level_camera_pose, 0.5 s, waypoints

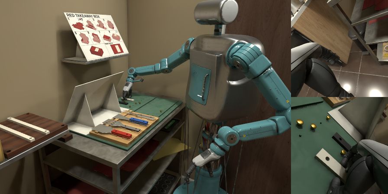R -139 560 1568, 0 100 0, -49 0 -87, 19, tips 17 23 106, 17 70 107, 7 44 74. L 238 628 759, 0 100 0, 96 0 26, 96, tips 15 12 123, 21 -106 124, 4 -106 125. Base. Camera 1432, 0 32 95, 100 0 0
R465640642500600500451500413019t500500500i500500500m500500500 L559657440500600500596500526096t500500500i500500500m500500500 B500500500

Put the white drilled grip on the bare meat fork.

R465641642500600500451500413013t501505500i501495501
